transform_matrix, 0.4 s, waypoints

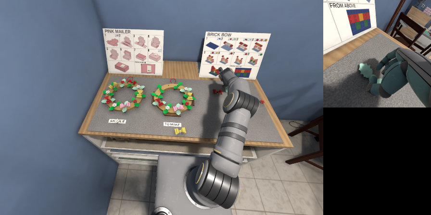R 661 -257 874, 34 3 -94, 9 -100 0, 10, tips 14 24 90, 14 55 92, 6 37 62. Base. Camera 13 162 1504, 58 3 -81, 6 -100 0
matrix: 0.936 0.087 0.341 0.661 0.081 -0.996 0.033 -0.257 0.342 -0.004 -0.940 0.874; gripper: 0.010; thumb: 0.014 0.024 0.090; index: 0.014 0.055 0.092; middle: 0.006 0.037 0.062
base: 0.000 0.000 0.000

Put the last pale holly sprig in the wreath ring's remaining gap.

matrix: 0.935 0.096 0.341 0.661 0.090 -0.995 0.036 -0.256 0.343 -0.003 -0.939 0.856; gripper: 0.009; middle: 0.006 0.037 0.063
